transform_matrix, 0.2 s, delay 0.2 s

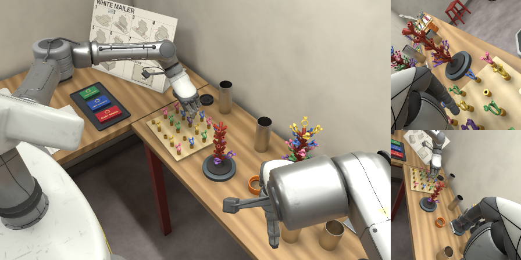R 388 -196 389, 0 0 -100, 71 70 0, 104, tips 9 -10 133, 25 112 135, 7 113 135, -11 113 131. L 643 372 85, 19 -1 -98, 11 99 2, 15, tips 15 -29 134, 16 -73 136, 7 -47 80, -11 -43 71. Base. Camera 69 -405 960, 43 56 -71, 77 -64 -3
right matrix: -0.700 0.714 0.000 0.388 0.714 0.700 -0.003 -0.196 -0.002 -0.002 -1.000 0.389; gripper: 0.104; thumb: 0.009 -0.010 0.133; index: 0.025 0.112 0.135; middle: 0.007 0.113 0.135; ring: -0.011 0.113 0.131
left matrix: -0.975 0.112 0.192 0.643 0.113 0.994 -0.007 0.372 -0.192 0.015 -0.981 0.085; gripper: 0.015; thumb: 0.015 -0.029 0.134; index: 0.016 -0.073 0.136; middle: 0.007 -0.047 0.080; ring: -0.011 -0.043 0.071
base: 0.000 0.000 0.000

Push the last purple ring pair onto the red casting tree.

right matrix: -0.700 0.714 0.001 0.388 0.714 0.700 -0.003 -0.196 -0.003 -0.002 -1.000 0.389
left matrix: -0.975 0.112 0.192 0.643 0.113 0.994 -0.007 0.371 -0.192 0.015 -0.981 0.052; thumb: 0.015 -0.028 0.135; index: 0.016 -0.073 0.135
